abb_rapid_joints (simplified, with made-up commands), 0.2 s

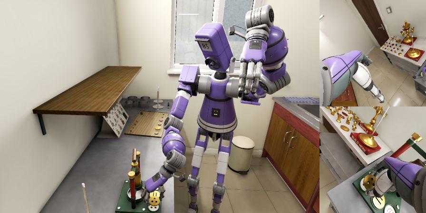R joints 69 6 -39 52 -6 -81 76, 646 -170 50, 0 -2 -100, 66 -75 1, 44, tips 15 16 125, 24 75 126, 7 75 125, -10 43 56. L joints 131 12 -42 54 48 -112 26, 586 122 620, 0 0 -100, -100 0 0, 96, tips 15 12 123, 21 -106 124, 4 -106 125, -13 -107 122. Torso joints 472. Base. Camera 1231 104 783, -85 -36 -38, -39 92 0
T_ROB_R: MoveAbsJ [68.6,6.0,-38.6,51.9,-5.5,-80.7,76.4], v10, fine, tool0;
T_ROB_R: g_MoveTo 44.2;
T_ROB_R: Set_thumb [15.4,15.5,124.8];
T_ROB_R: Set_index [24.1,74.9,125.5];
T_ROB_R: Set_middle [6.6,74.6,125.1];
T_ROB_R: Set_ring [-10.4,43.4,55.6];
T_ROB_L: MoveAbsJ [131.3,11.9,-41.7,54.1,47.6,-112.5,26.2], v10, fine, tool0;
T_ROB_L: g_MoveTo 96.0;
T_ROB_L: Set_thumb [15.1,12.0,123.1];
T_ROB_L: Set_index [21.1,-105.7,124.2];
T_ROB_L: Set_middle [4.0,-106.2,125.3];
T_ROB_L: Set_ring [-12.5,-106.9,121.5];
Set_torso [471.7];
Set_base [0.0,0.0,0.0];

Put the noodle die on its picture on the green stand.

T_ROB_R: MoveAbsJ [68.7,5.7,-38.6,49.9,-5.8,-78.3,76.9], v40, fine, tool0;
T_ROB_R: g_MoveTo 29.3;
T_ROB_R: Set_thumb [16.3,28.1,122.6];
T_ROB_R: Set_index [23.5,68.8,124.7];
T_ROB_R: Set_middle [6.5,68.6,123.9];
T_ROB_R: Set_ring [-10.4,43.0,55.6];
Set_base [0.0,-0.1,0.0];
